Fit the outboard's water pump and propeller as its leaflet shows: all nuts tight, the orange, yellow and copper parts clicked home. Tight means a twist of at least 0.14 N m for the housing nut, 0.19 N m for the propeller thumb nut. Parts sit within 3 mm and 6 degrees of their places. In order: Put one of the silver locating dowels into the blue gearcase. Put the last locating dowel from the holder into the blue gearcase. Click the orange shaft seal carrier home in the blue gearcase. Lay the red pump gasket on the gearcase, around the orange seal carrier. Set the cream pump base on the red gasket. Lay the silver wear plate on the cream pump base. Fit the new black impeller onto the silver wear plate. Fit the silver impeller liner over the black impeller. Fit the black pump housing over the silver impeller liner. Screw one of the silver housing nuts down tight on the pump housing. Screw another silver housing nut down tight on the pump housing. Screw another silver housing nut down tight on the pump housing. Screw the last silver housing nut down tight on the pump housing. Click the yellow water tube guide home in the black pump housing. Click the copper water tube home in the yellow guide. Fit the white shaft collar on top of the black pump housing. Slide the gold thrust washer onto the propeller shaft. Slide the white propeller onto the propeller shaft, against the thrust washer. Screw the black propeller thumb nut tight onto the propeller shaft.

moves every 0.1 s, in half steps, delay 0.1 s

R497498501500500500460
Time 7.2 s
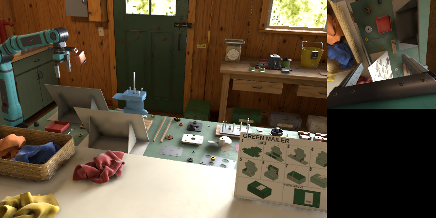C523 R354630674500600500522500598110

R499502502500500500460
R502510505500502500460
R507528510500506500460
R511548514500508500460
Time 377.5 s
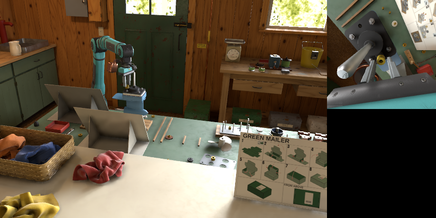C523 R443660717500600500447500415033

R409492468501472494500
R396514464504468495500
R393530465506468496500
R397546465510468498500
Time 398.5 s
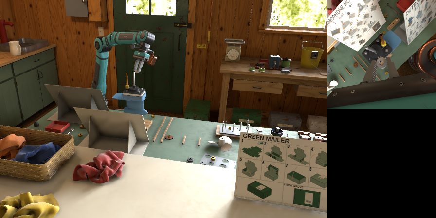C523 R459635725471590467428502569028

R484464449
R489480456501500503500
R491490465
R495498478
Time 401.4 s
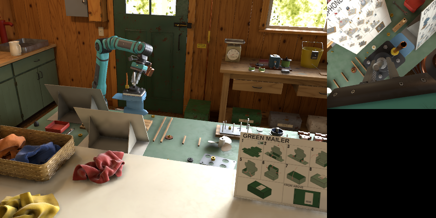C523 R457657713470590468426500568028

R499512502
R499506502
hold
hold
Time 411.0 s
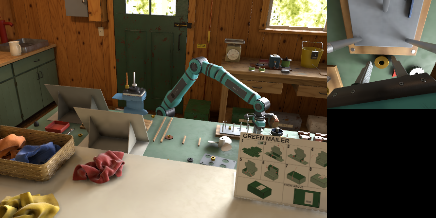C523 R664735679500600500496500600054

hold
hold
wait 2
R499486502498500499490
R501474503
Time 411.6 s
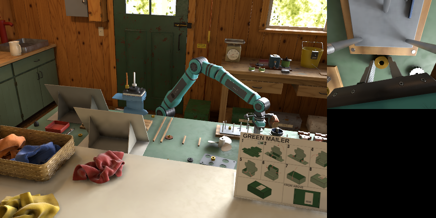C523 R664735679500600500496500600037

R501450507500498500500
R502432510502496501500
R503408519504494502500
R499392526503492503500
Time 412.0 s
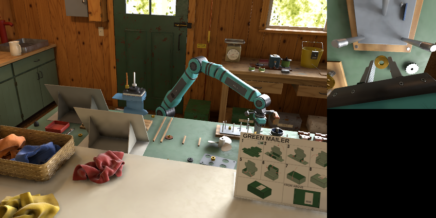C523 R665726680499600500494500600037

R484384536502492505500
R464390541502494505500
R437406546502498505500
R415426547500502504500
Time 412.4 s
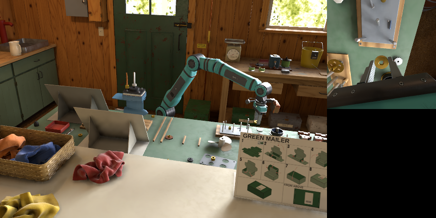C523 R661706687497600502490498599037

R396448545500504504500
R385466545498506504500
R381482541498508504500
R381494541497508503500
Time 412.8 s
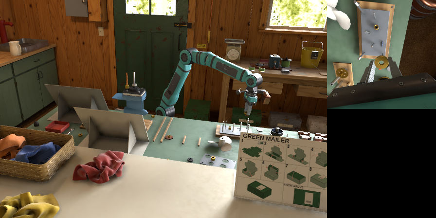C523 R642697695494600501493498600037

R380502538497508503500
R382508539497508503500
R383516541495508502500
R384522542496508500500
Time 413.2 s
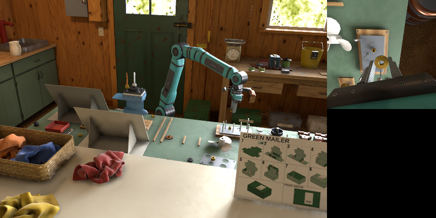C523 R620698702493600499498500600037

R387532546
R392540546
R403554551501496498500
R413564551500494496500
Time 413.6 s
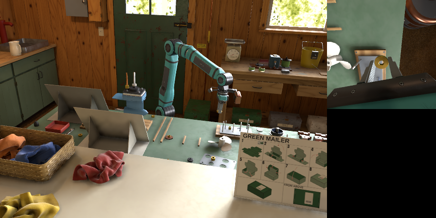C523 R599706710494600498501502600037

R431572552501490494500
R447576549502488495500
R466572542502486495500
R478564534502488495500
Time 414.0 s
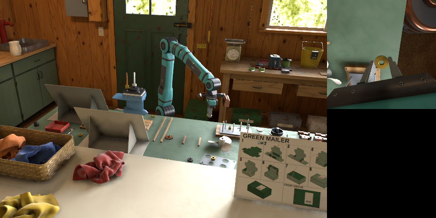C523 R587720720497600499494501600037

R486552527502490496500
R491544520501494498500
R495538511501496498500
R497534507
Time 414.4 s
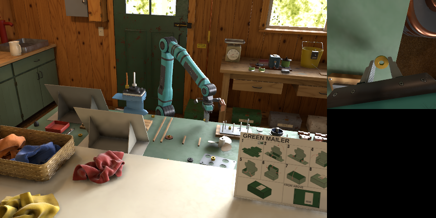C523 R585730724499600500488500599037

R498524504
R498516504
hold
R499502502
